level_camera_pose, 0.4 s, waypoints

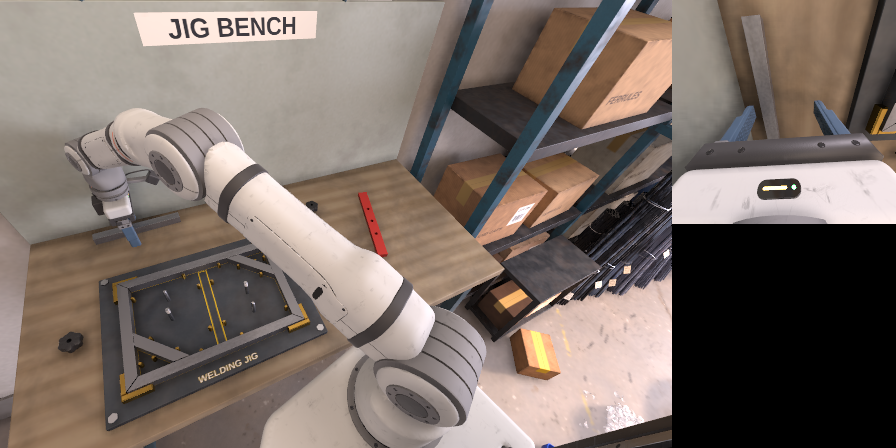R -435 646 533, 0 100 0, 49 0 -87, 85. Base. Camera 671, 8 73 68, 99 -12 0
R391661383500600500549500413085 B500500500

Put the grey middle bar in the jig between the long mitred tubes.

R391666383500600500549500413085 B499500500
